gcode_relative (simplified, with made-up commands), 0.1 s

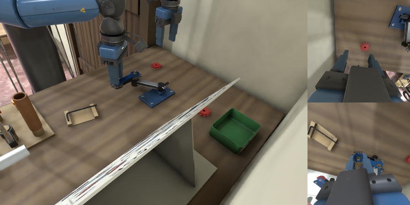R 366 98 901, 0 0 -100, -57 82 0, 26. L 319 371 936, 0 0 -100, 0 -100 0, 62. Base. Camera 808 -184 1276, -51 53 -68, 68 73 6

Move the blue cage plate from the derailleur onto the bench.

T1 G91 G1 X0.0 Y1.0 Z6.1 A0.0 B0.0 C-1.9 S30.1
